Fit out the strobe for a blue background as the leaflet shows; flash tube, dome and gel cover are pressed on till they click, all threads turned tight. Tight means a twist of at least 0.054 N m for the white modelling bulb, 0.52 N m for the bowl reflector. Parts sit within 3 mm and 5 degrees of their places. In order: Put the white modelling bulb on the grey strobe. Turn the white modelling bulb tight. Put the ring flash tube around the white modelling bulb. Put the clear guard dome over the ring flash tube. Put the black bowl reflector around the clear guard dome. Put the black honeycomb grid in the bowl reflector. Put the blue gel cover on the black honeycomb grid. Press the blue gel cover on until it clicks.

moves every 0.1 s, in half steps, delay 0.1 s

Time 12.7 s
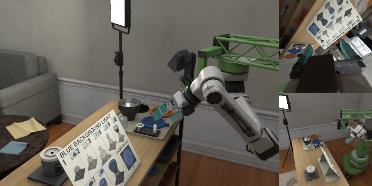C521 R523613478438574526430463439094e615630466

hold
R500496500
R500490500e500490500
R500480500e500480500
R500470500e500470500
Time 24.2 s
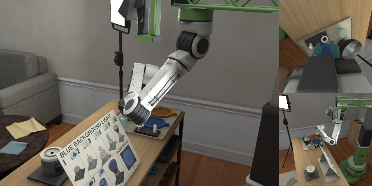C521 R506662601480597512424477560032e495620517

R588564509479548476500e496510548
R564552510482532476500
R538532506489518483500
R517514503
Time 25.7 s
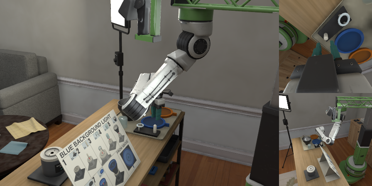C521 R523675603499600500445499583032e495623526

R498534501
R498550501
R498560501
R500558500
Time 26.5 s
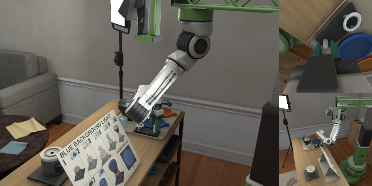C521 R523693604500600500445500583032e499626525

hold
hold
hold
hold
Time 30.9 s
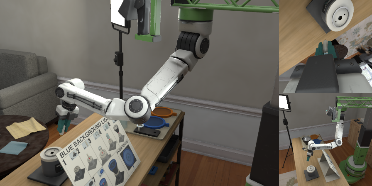C521 R405660529477597501434485426018e495608495

R471500409502482460500e431434529
R482510423499488469500e447452533
R492518441498492482500
R497516463497496492500
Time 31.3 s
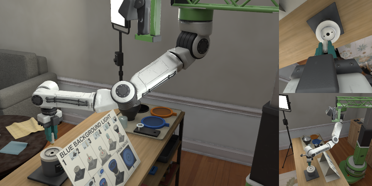C521 R401661513499600501440500420018e483597500

R498506482
hold
hold
hold
hold
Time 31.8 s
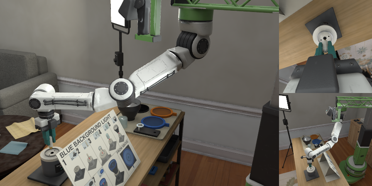C521 R401662511500600500441500419018e483596500

hold
R501500502
R502502503
R503504505
R501506502
R500508500
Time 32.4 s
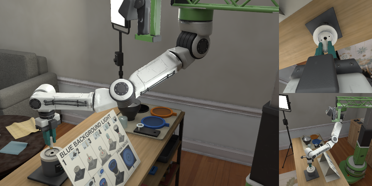C521 R401663512500600500441500419018e483597500

R500508500
R500508500
R500508500
R500508500
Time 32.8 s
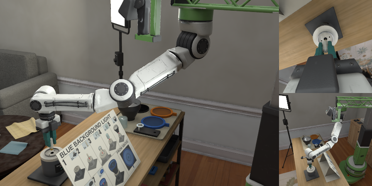C521 R401665512500600500441500419018e483597501

R500508500
R500508500
R501510502
R501510502
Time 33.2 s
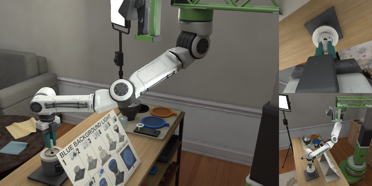C521 R401667512500600500441500419018e483598502

R500508500
R500508500
R500508500
R500508500
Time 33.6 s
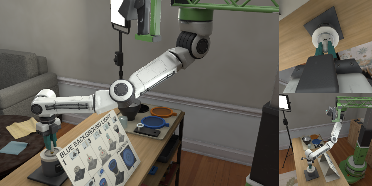C521 R401669512500600500441500419018e483598503

R500508500
R500498500
hold
hold
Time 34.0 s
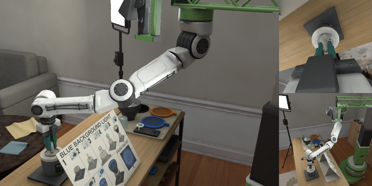C521 R401669512500600500441500419018e483598503

hold
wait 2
R500500500500550500500
R500500500500600500500
R501500502500624500500
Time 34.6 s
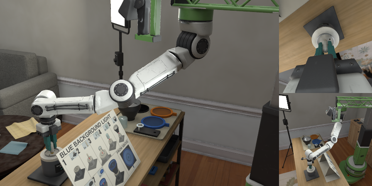C521 R401669512500600500424500435018e483598503

R501500502500626500500
R502500499500626500500e497490492
R502500499500624500500
R502500499500624500500
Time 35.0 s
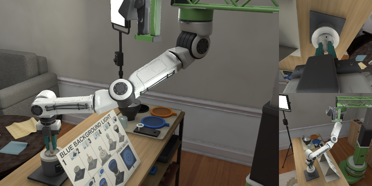C521 R401670512500600500402500519018e482596501

R502500499500624500500
R502500499500624500500
R501500497500626500500e497488495
R501500497500626500500
